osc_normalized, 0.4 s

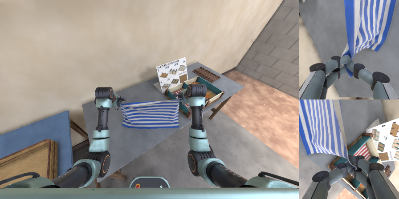R 611 -223 280, 54 1 -84, 84 -1 54, 0, tips 0 1 142, 12 4 148, -12 -1 146. L 599 227 239, 44 -1 -90, -90 1 -44, 0, tips 0 4 143, 12 -6 144, -12 -6 146. Base. Head 0 48. Camera 131 0 811, 67 0 -74, 0 -100 0

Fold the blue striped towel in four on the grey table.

[0.175, 0.000, -0.076, 0.000, 0.013, 0.003, 1.00, 0.000, 0.000, 0.000, 0.000, 0.000, 0.000, 0.000, 0.000, 0.000, 0.168, -0.003, -0.070, 0.009, 0.048, -0.001, 1.00, 0.000, 0.000, 0.000, 0.000, 0.000, 0.000, 0.000, 0.007, -0.002, 0.000, 0.000, 0.000, 0.000, 0.000]
